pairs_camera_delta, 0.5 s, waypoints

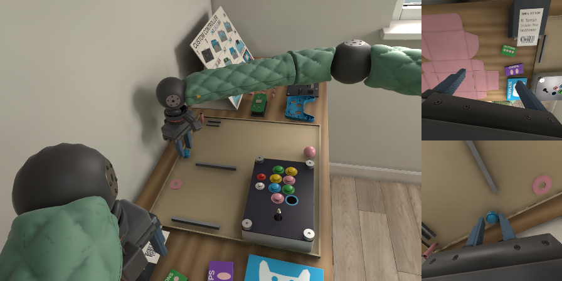R -83 27 924, 11 75 65, -52 60 -60, 32. L -111 203 408, 12 75 65, 52 -60 60, 110. Base. Camera 1447, -11 -75 -65

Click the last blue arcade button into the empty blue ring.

R: position x=+0 y=+1 z=+0 grip=-32 | L: position x=+0 y=+0 z=+0 | base forward=+0 left=+0 turn_left=+0.0
